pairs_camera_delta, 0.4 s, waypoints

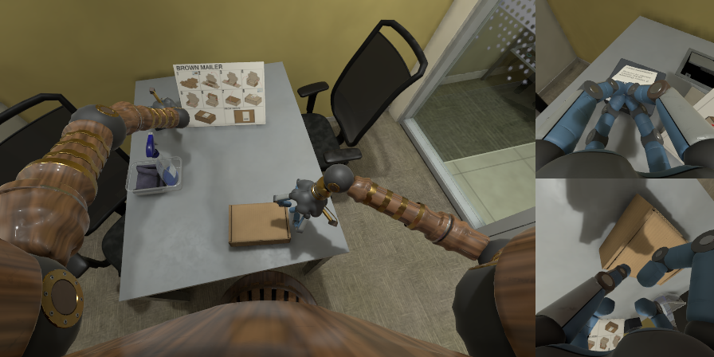R 93 117 914, -37 41 83, -92 -24 -29, 15, tips 0 0 179, 34 0 132, 0 34 132, -34 0 133. L -520 -322 1160, -61 -30 73, 25 -95 -18, 0, tips 0 9 178, 11 0 179, 0 -11 178, -11 0 179. Base. Head 0 62. Camera 1005, 0 -47 -88

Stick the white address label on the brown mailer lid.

R: position x=+0 y=+0 z=+0 grip=-1 thumb thumb_x=+0 thumb_y=+0 thumb_z=+0 index index_x=+0 index_y=+0 index_z=+0 middle middle_x=+0 middle_y=+0 middle_z=+0 ring ring_x=-1 ring_y=-1 ring_z=+0 | L: position x=-6 y=-37 z=-37 rotation rx=+0.0 ry=+0.0 rz=-0.1 grip=-1 thumb thumb_x=+0 thumb_y=-13 thumb_z=-8 index index_x=-23 index_y=+0 index_z=-15 middle middle_x=+0 middle_y=+19 middle_z=-12 ring ring_x=+19 ring_y=+3 ring_z=-12 | base forward=+0 left=+0 turn_left=+0.0
